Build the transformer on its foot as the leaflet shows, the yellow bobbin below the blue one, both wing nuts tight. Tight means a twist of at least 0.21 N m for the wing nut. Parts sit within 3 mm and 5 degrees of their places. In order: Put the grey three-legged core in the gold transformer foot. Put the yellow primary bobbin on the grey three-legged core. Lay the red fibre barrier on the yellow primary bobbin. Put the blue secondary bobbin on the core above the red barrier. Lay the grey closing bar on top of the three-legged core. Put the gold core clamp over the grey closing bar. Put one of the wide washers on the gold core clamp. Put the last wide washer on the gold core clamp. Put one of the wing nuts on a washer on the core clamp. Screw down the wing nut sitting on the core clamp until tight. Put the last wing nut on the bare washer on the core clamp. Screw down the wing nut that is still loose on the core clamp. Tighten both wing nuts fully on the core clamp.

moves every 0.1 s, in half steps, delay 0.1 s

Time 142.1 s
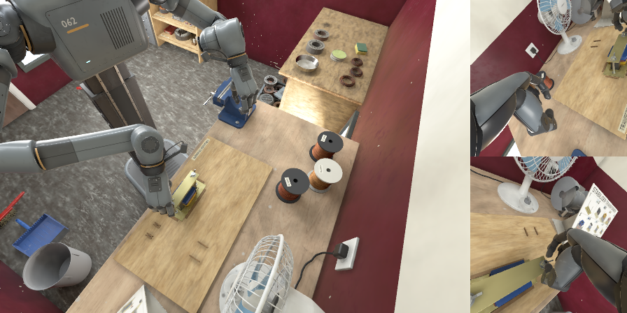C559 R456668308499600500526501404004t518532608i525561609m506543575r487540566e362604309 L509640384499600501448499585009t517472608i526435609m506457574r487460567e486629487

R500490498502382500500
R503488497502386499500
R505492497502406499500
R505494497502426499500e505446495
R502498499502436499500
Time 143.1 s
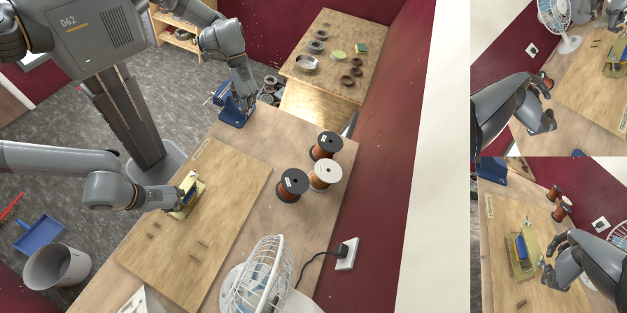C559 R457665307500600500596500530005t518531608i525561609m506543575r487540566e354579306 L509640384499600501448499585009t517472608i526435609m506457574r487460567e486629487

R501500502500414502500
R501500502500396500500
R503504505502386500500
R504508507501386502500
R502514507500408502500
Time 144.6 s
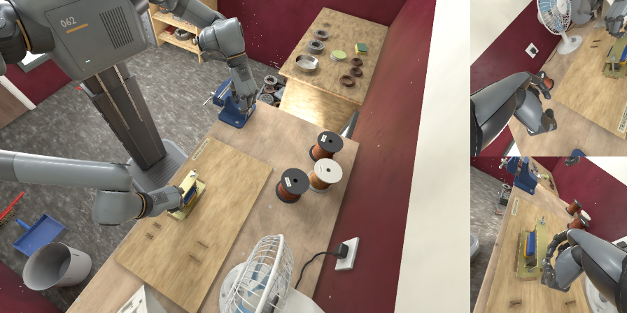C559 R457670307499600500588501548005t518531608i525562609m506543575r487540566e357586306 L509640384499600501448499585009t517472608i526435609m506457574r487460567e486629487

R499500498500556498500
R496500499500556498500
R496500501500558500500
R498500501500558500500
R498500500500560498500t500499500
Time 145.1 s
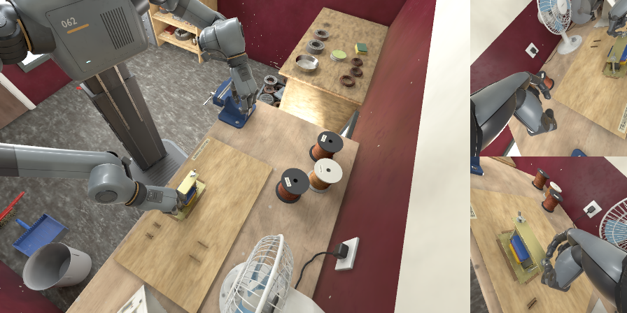C559 R456669307499600501600501496004t517532608i525562609m506543575r487540566e350584307 L509640384499600501448499585009t517472608i526435609m506457574r487460567e486629487

R498500500499576498500e497544505
R498500501498596500500
R498500501500610498500
R500500502500616498500e563556506
R499500504498618500500
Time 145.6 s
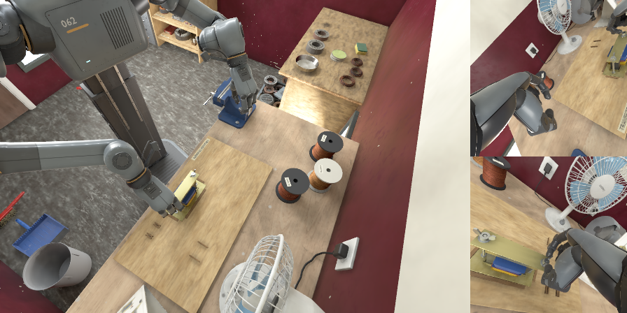C559 R456670308500600501568501427005t517531608i525562609m506543575r487540566e352597308 L509640384499600501448499585009t517472608i526435609m506457574r487460567e486629487

R499500504498618501500t500501500
R500500506500602502500e585546524
R500500506500578502500t501502499
R501500504500546502500
R500500502501520502500
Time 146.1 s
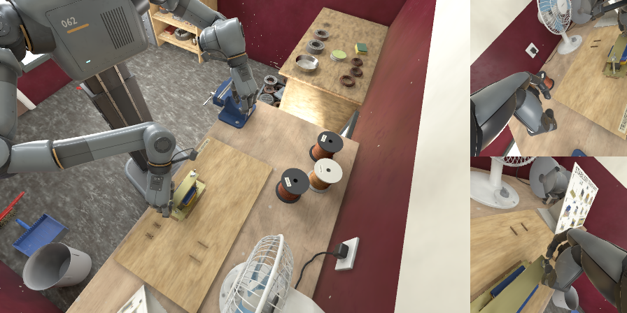C559 R456669308501600500484500401005t516531608i525561609m506543575r487540566e372611313 L509640384499600501448499585009t517472608i526435609m506457574r487460567e486629487

hold
hold
R500498500500474500500
R500494498500446500500
R499492496500418500500e435454473
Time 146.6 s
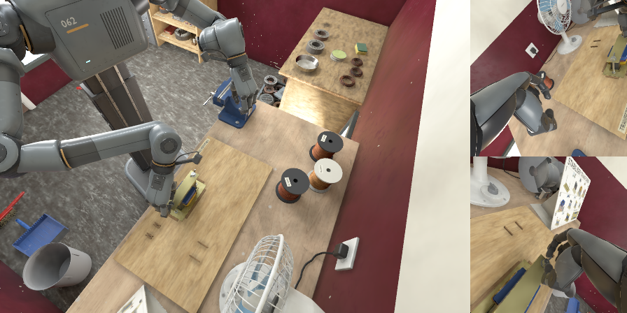C559 R456669308500600500477500403004t517531607i525561609m506543575r487540566e373611313 L509641384499600501448499585009t517472608i526435609m506457574r487460567e486629487

R499490496500396500500e416438472
R499488498502384500500t500499500
R500486498502380500500
R500490498502382499500
R503490497502384499500e453432496
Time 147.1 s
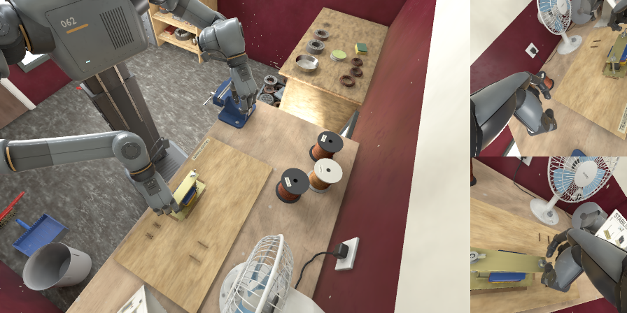C559 R456667308499600500565501424004t518531607i525561609m506543575r487540566e353597308 L509640384499600501448499585009t517472608i526435609m506457574r487460567e486629487

R505492497502404499500e483434496
R505494497502428499500e505444495
R504498499502436499500
R502498499500440498500
R502498499500442498500
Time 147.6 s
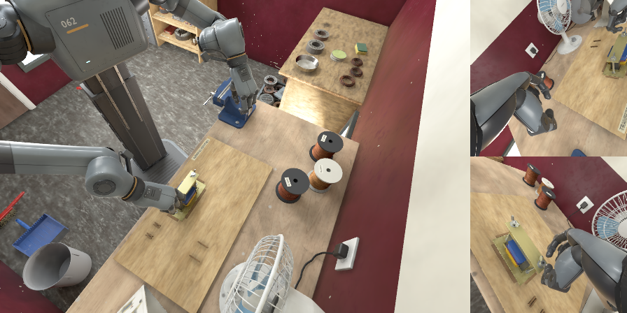C559 R456666307499600500600501497005t518531607i525561609m506543575r487540566e350582307 L509641384499600501448499585009t517472608i526435609m506457574r487460567e486629487

R502498499500444500500
R504498501500442502500e519530497
R503498503501436502500e516562500
R501500504501416502500
R501500502502398500500
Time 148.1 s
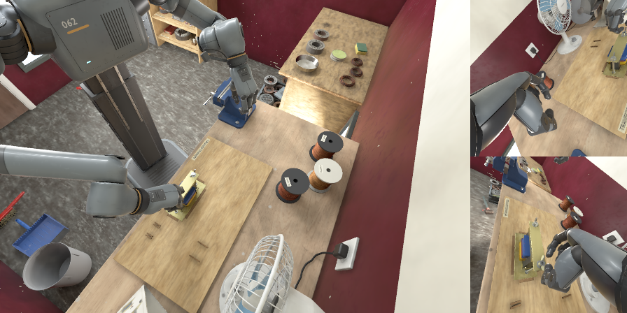C559 R457665307500600500586500550005t518531607i525561609m506543575r487540566e356585306 L509640384499600501448499585009t517472608i526435609m506457574r487460567e486629487

R503504505502386500500
R505508505500386502500
R503514505500406502500
R501518502500438502500
R498516501500488502500e521502505
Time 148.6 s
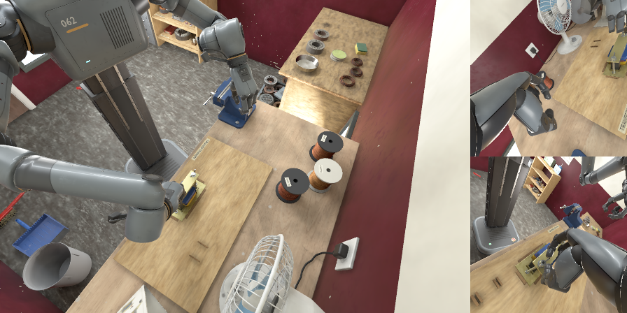C559 R458667308501600501508499600005t518531607i525561609m506543575r487540566e379596310 L510641384499600501448499585009t517472608i526435609m506457574r487460567e486629487

R497512497498536501500
R495506495498580501500
R495502495500606500500e396482478
R495500495500614500500
R495500495498612500500e412452490
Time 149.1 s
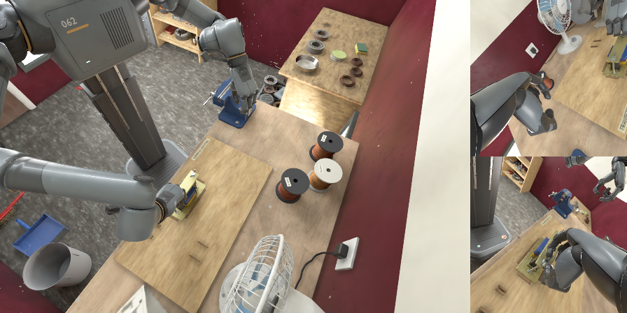C559 R458670308499600500547500588005t517531607i525562609m506543575r487540566e369594308 L509640384499600501448499585009t517472608i526435609m506457574r487460567e486629487

R499498498499592498500t500500501e444436494
R499498498501568496500e470440496
R499500498500558498500
R497500497500556498500t500501500
R496500499500556498500
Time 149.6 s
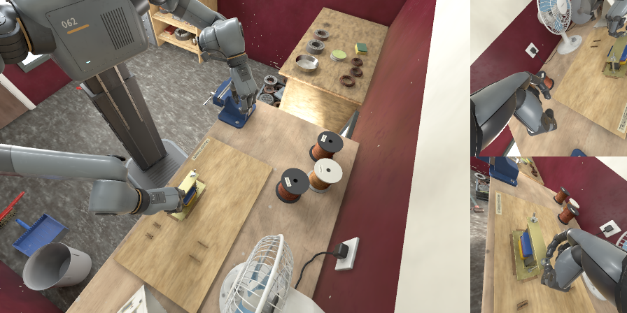C559 R457670307499600500596501529005t517531608i525562609m506543575r487540566e356581306 L509640384499600501448499585009t517472608i526435609m506457574r487460567e486630486

R498500501500558498500
R498500501500560498500
R498500500500558498500
R498500500500572500500
R498500501500594500500
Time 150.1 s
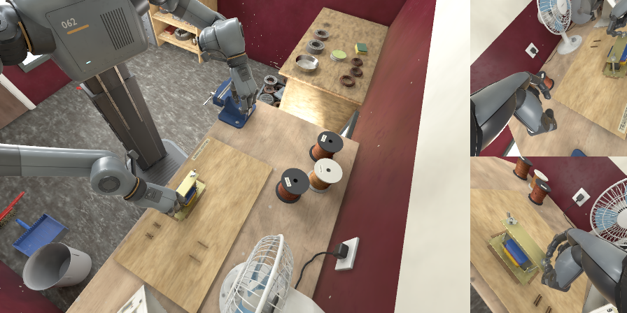C559 R456670307499600501597501475005t517531608i525562609m506543575r487540566e349588307 L509640384499600501448499585009t517472608i526435609m506457574r487460567e486630486

R498500501499608498500
R500500502499616498500e560558507
R500500502498616500500
R499500504500618502500e595552518
R500500506500604502500t501500499
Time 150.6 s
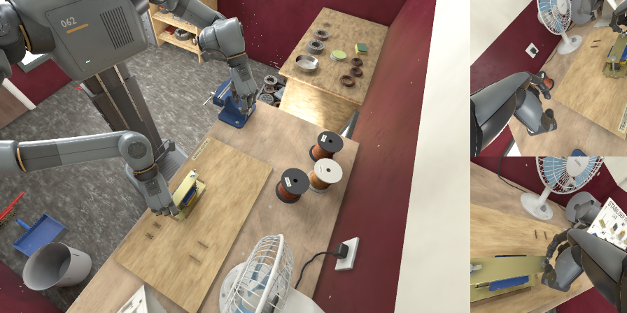C559 R456670308501600501532500405005t517531608i525561609m506543575r487540566e360603309 L509640384499600501448499585009t517472608i526435609m506457574r487460567e486629487

R500500506500582502500
R501500504500550502500
R501500504500522502500
hold
Rt501501500
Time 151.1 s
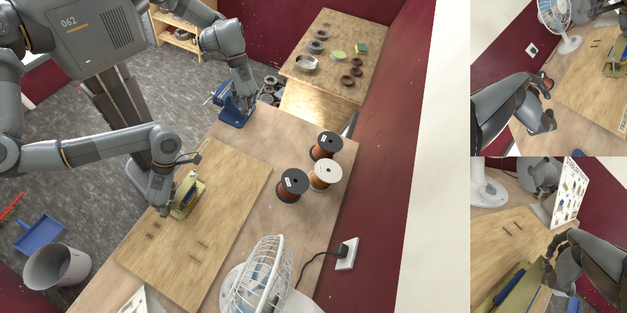C559 R455670308501600500470500405005t517531607i525561609m506543575r487540566e374612314 L509640384499600501448499585009t517472608i526435609m506457574r487460567e486629487

hold
hold
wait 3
R500498500500476500500e485482488
R500494498500448500500
R501490496502418500500
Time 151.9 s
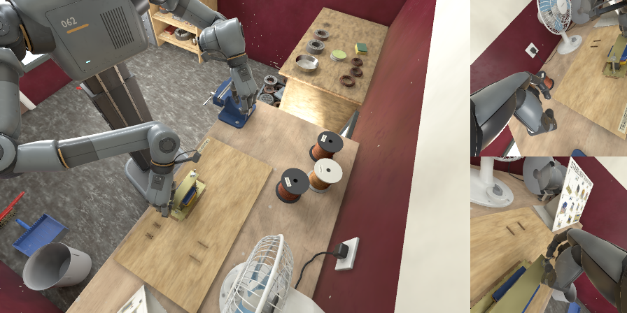C559 R456669309500600500482500402004t518532607i525561609m506543575r487540566e373610313 L509641384499600501448499585009t517472608i526435609m506457574r487460567e486629487

R499490496502394500500
R497490495500384500500t499500500e408436481
R499488498500382498500
R502488499502382499500
R502490499502388500500
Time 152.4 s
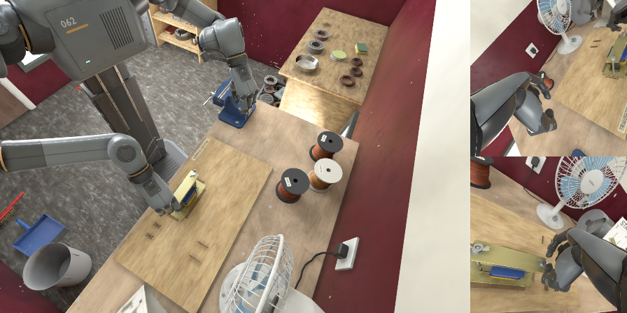C559 R456667308499600500573501432004t517532607i525561609m506543575r487540566e353596308 L509640384499600501448499585009t517472608i526435609m506457574r487460567e486629487

R503492497500406498500e484440496
R505496497503426497500e505444495
R503498497502436499500
R503498497500440500500
R503498497500442500500
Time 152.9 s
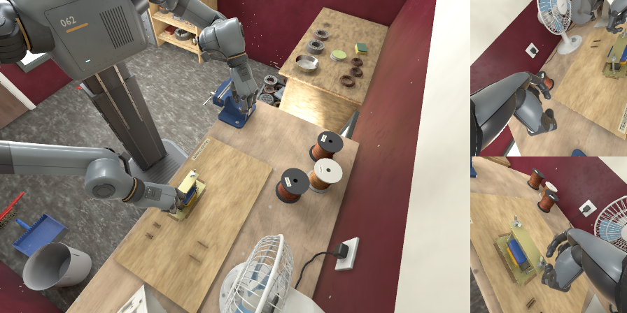C559 R456666307500600500600500503004t517532607i525561609m506543575r487540566e350582307 L509640384499600501448499585009t517472608i526435609m506457574r487460567e486629487

R504498499500442500500
R503498503502442500500e519530497
R501500504501438502500e516564500
R499500504500418502500
R501500502500398500500
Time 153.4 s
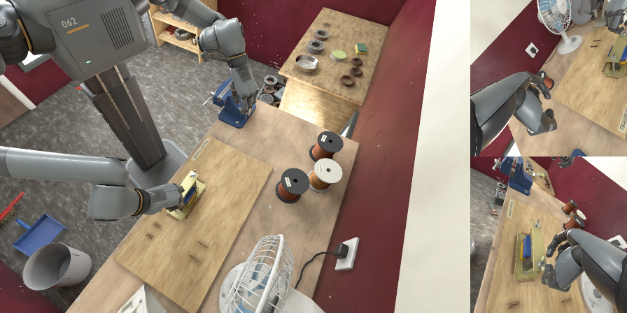C559 R457665307500600500582500557004t517532607i525561609m506543575r487540566e356585306 L509640384499600501448499585009t517472608i526435609m506457574r487460567e486629487

R505504505502386500500
R505508505501386502500
R503514505499406504500
R499518504499436504500e571510520
R496516501500486502500
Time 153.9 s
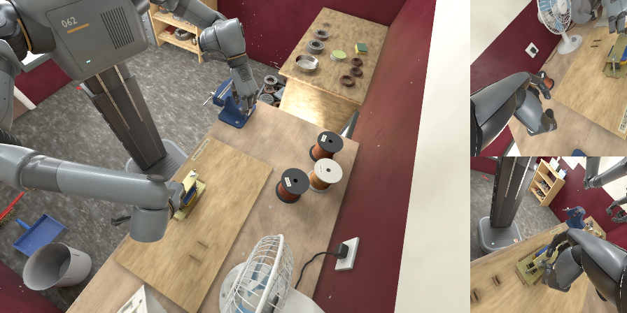C559 R458668308501600501503499600004t517532607i525561609m506543575r487540566e379595310 L510641384499600501448499585009t517472608i526435609m506457574r487460567e486629487

R497512497498536501500
R495508495498580501500
R495502495500606500500e398480478
R495498495500612498500
R497500495500608500500e414456490
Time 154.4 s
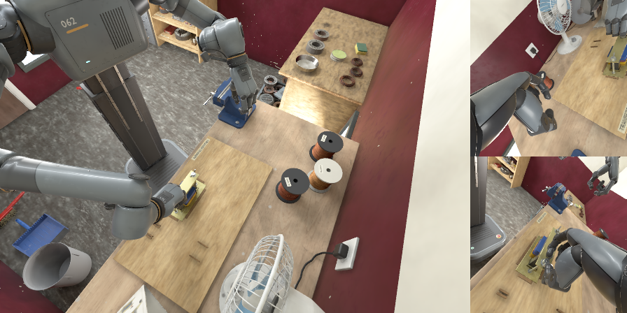C559 R458670308499600500556500583005t517532607i525562609m506543575r487540566e369594308 L509640384499600501448499585009t517472608i526435609m506457574r487460567e486629487

R499500498500590498500e444438494
R498500500499568498500t501499501e472432495
R497500497500558498500
R497500497500554498500
R496500499500554498500t501500500
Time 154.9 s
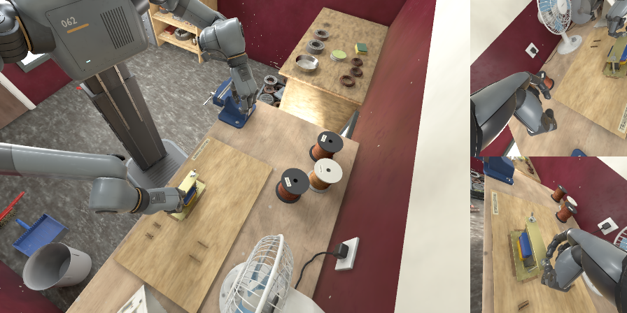C559 R457670307499600500597501525005t517531608i525562609m506543575r487540566e356580306 L509640384499600501448499585009t517472608i526435609m506457574r487460567e486629487

R498500501500556498500
R498500501500558498500t500501499
R498500501500560498500
R498500501500570500500
R498500501500592500500
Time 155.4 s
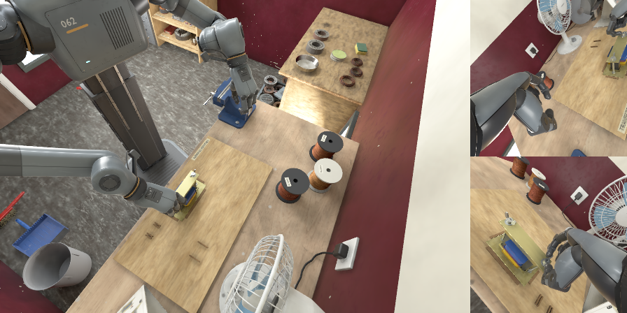C559 R456670307500600501596501471005t517531608i525562609m506543575r487540566e349587307 L509640384499600501448499585009t517472608i526435609m506457574r487460567e486629487

R500500502498610500500e532558504
R499500504498618500500
R499500504498618500500e578556510
R499498504500618502500
R501498504500608502500t501501500e590546521
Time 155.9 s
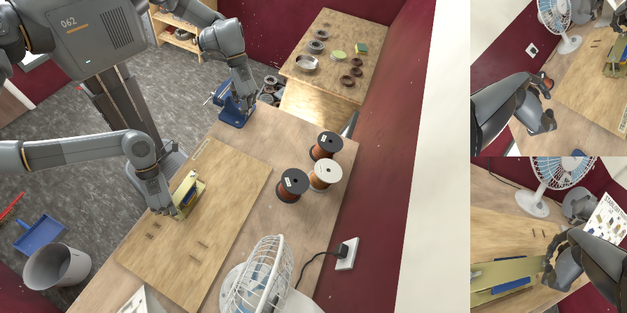C559 R456670308501600501524501403005t517531608i525561609m506543575r487540566e359602309 L509640384499600501448499585009t517472608i526435609m506457574r487460567e486629487

R500500506499584504500
R501498504499554504500
R500500502500526502500
R500500502
hold
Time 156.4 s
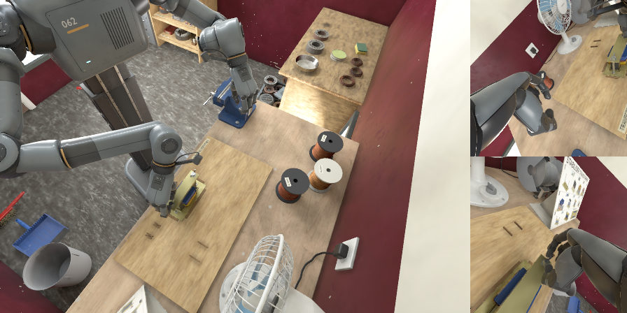C559 R456670309501600500470500405005t517531608i525561609m506543575r487540566e374611313 L509640384499600501448499585009t517472608i526435609m506457574r487460567e486629487

hold
R500498500500476502500
R500494498500446500500t502501500
R499490496500418500500e434454475
R497490495502396500500t501500499e418440475
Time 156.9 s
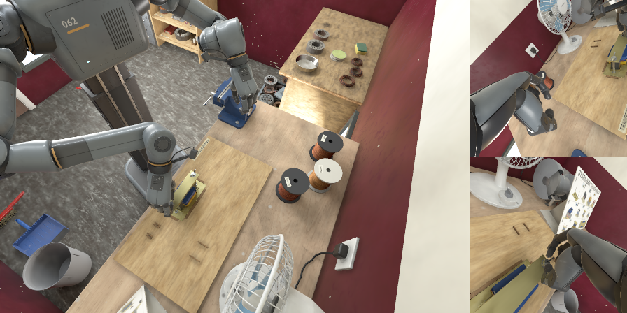C559 R456669308500600500497500400004t518532608i525561609m506543575r487540566e371608312 L510641384499600501448499585009t517472608i526435609m506457574r487460567e486629487

R499488496502386500500t499500500e407442483
R499488496502382500500t499499500e414442490
R500490498502380500500e431436495
R502490499502384499500e455434497
R505492497501406496500
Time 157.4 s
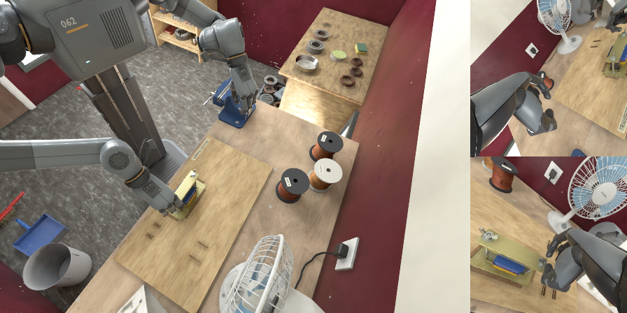C559 R456667308498600500586502450004t518531608i525561609m506543575r487540566e350592308 L509640384499600501448499585009t517472608i526435609m506457574r487460567e486629487

R503496497501428496500
R502498499502438499500e522446495 Le500500498
R502498499502442500500
R503498497500444500500
R502498499500444500500e530494497
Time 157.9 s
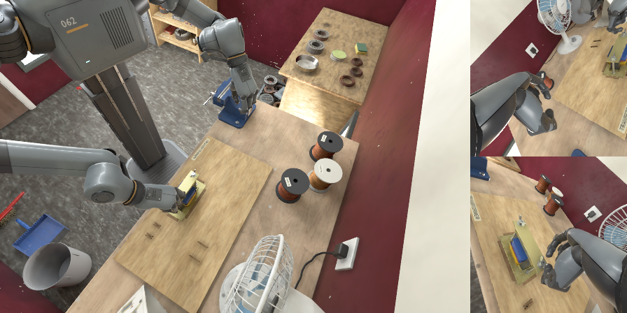C559 R457666307500600500599500512005t518531608i525561609m506543575r487540566e352578307 L509640384499600501448499585009t517472608i526435609m506457574r487460567e486629487

R504498501500444500500e517532496
R501500502501442502500e513558499
R500500502501422502500
R501500502500400502500
R505502505500386500500
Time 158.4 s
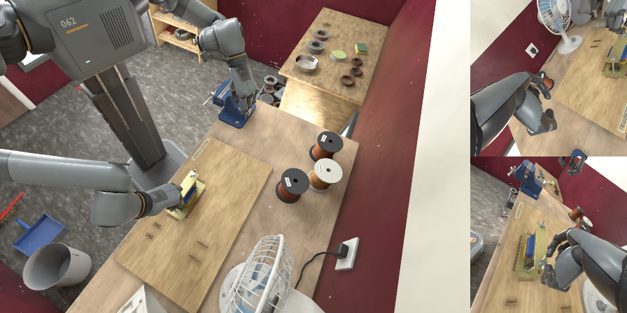C559 R457665307500600500573500569005t518531608i525561609m506543575r487540566e359586306 L509640384499600501448499585009t517472608i526435609m506457574r487460567e486629487

R505508505501386502500
R503512505501404502500
R501518504500426502500
R498516501498476501500
R497512497498530501500e477494492
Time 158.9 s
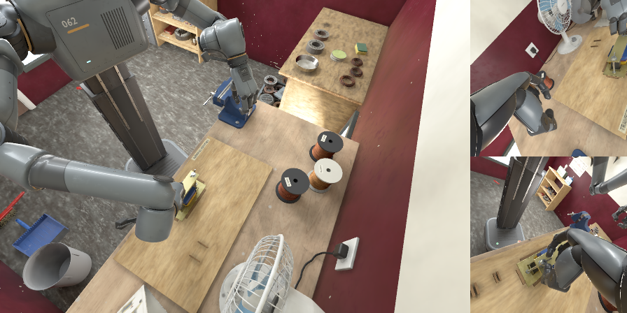C559 R459669309501600501497499600005t518531608i525561609m506543575r487540566e382596311 L510641384499600501448499585009t517472608i526435609m506457574r487460567e486629487

R495508495500574502500
R495502495500600502500
R495500495500608500500e397472482
R495500495499604498500
R497500497499594498500e429454494
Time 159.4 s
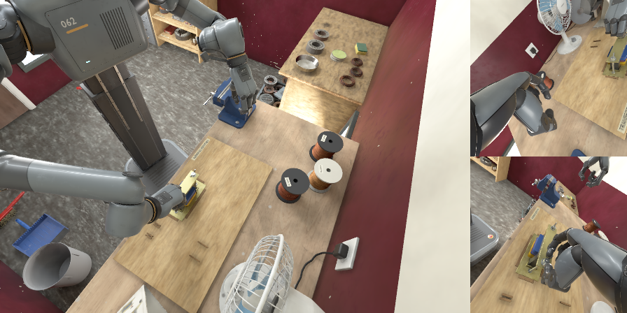C559 R457670307499600500568501574005t517531608i525562609m506543575r487540566e366592307 L509640384499600501448499585009t517472608i526435609m506457574r487460567e486629487

R498500500500574498500e464444497
R499500498500558498500e484444498
R499500498500554498500
R496500499500554498500t500501500
R496500501500554498500
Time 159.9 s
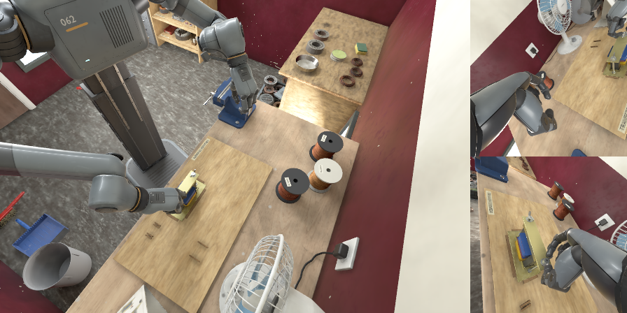C559 R457670307499600500598501519005t518531608i525561609m506543575r487540566e356580306 L509640384499600501448499585009t517472608i526435609m506457574r487460567e485628487

R498500501500556500500
R498500501500558500500
R498500501500560498500
R498500501499580498500e495548505
R498500501498604500500
